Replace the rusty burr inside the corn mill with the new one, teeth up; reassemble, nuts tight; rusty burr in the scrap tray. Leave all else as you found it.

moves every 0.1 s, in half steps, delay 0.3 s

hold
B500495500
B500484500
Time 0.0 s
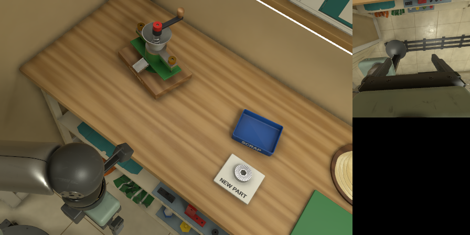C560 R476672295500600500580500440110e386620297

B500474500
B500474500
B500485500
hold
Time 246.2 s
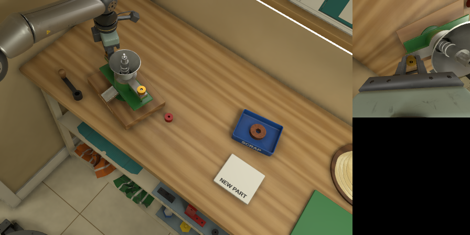C560 R466726439500600500514500401025e408656370

R500500500500616500500
R500500500500616500500e488514510
R500498500500616500500
R500496500500616500500
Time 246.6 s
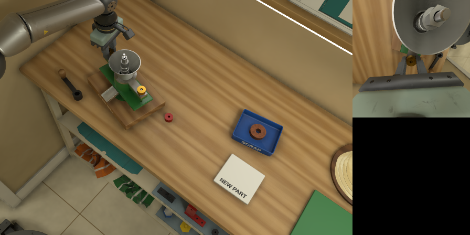C560 R466726439500600500425500434025e406658371

R500494500500606500500
R501494502500566500500
hold
hold
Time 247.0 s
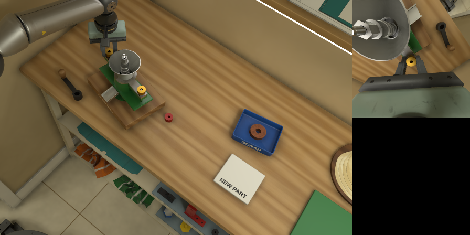C560 R466726439500600500400500504025e404660373

R501494502502500499500
hold
hold
R501498502500498500510
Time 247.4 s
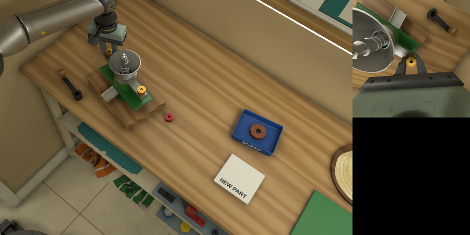C560 R466726439500600500403500523025e404660373

R501500502500490500500
R502502499500452500500
R501502498500410500500
R500500500500392500500
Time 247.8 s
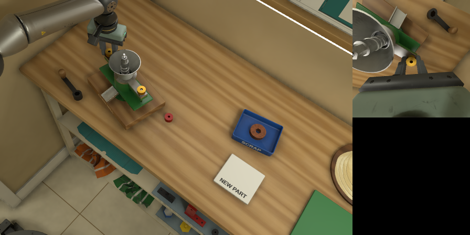C560 R466726439500600499403500522035e405661373

R498500501501388502500e505496496
R498500501501388502500
R500500500500388500500
R500500500500388500500
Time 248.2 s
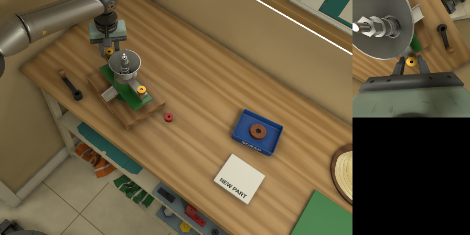C560 R466726439500600500410500457035e406659372

R500500500500388500500
R500500500500388500500
R500500500500388500500
R500500500500388500500
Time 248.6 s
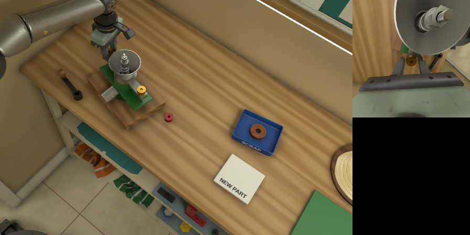C560 R466726439500600500473500404035e408657370

R500500500500388500500e507494494
R500500500500388500500
R500500500500388500500
R500500500500388500500
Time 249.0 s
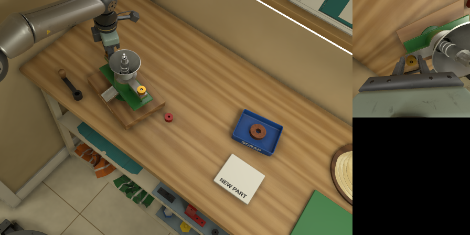C560 R466726439501600500564500423035e410655368

R500500500500388500500
R500500500500388500500
R499500498500388500500
R500500500500386500500e509498495
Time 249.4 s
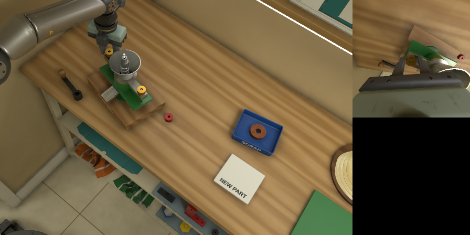C560 R466726439500600501599500487035e413653366

R500500500500386500500
R500500500500388500500
R500500500500396500465
R500500500500436500500
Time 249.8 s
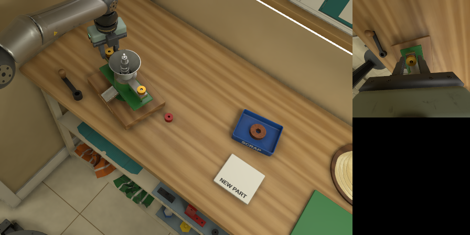C560 R466726439500600500574500567035e416653365

R500500500500478500500
hold
R500500500500508500500
R500500500500548500500
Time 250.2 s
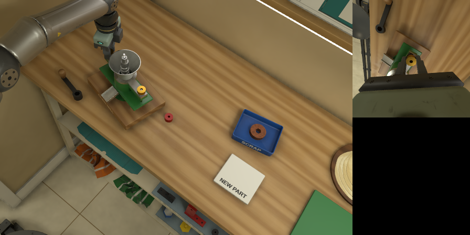C560 R466726439500600500523500597025e418653364

R500500500500590500500
R500500500500610500500
R500500500500612500500
R500500500499612498500
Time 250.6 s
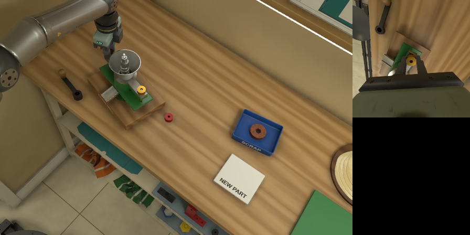C560 R466726439499600500546500589025e417653364

R500500500500612500500e481506514
R500500500500614500500
R501500502500612500500
R501500502500612500500
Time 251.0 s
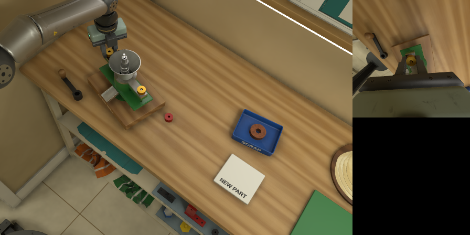C560 R466726439500600500597500523025e413653366

R501500502500612500500
R500500500500612500500
R502500499500614500500
R502500499500614500500
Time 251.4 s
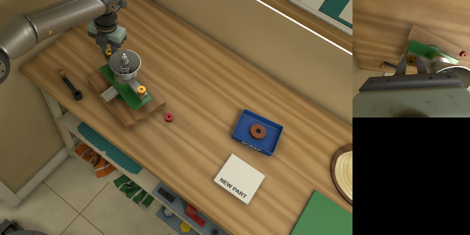C560 R466727439500600500581500442025e410654368

R502500499500612500500
R502500499500612500500e489514511
R502500499500612500500
R502500499500612500500
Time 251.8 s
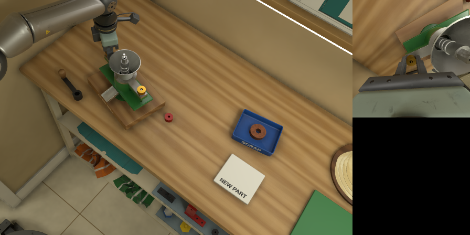C560 R466727439500600500509500400025e408656370

R502500499500612500500
R502500499500612500500
R502500499500612500500
R502500499500614500500
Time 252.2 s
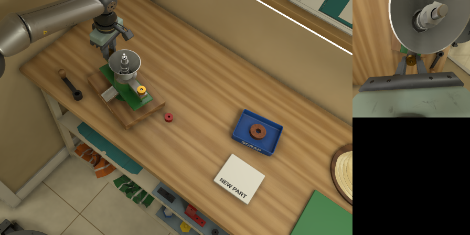C560 R466727439500600500431500428025e406659372

R500500500500604500500e490512507
R500500500500566500500
hold
hold
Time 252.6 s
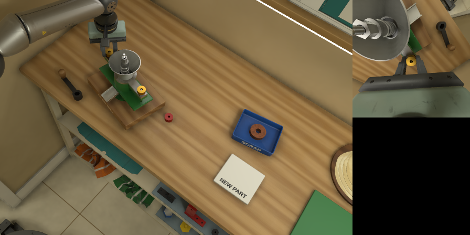C560 R466727439500600500401500513025e404661373

hold
R499500498500500500510
hold
hold
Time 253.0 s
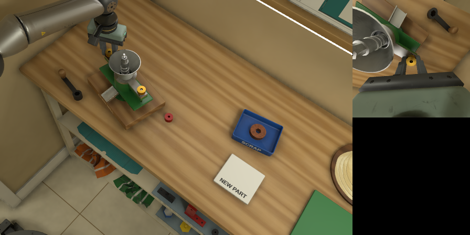C560 R466727439500600500403500523025e404661373

hold
R501500502500474500500
R500500500500430500500
R502498499500400500500
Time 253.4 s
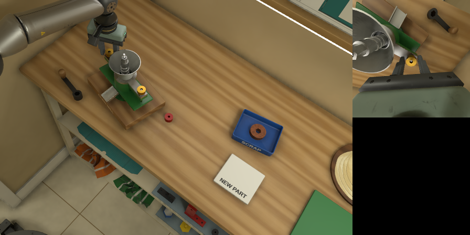C560 R466727439500600500403500523035e404661373

R500498500500390500500
R500500500500390500500
R500502500500390500500e505494496
R500500500500390500500
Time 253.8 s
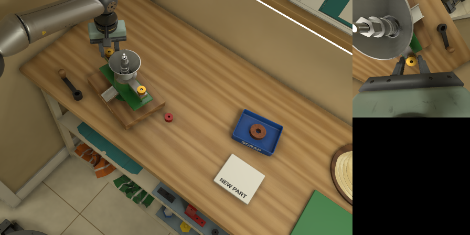C560 R466726439500600500409500458035e406659372

R500500500500388500500
R500500500500388500500
R500500500498390501500
R500500500498390501500
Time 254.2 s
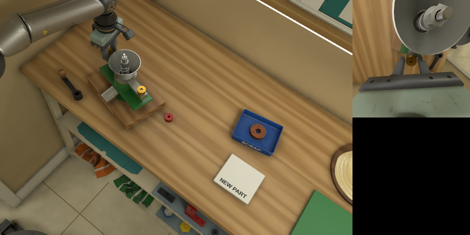C560 R466727439500600500482500402035e407657370

R500500500500390500500
R500500500500388500500e507492494
R500500500500388500500
R500500500500390500500
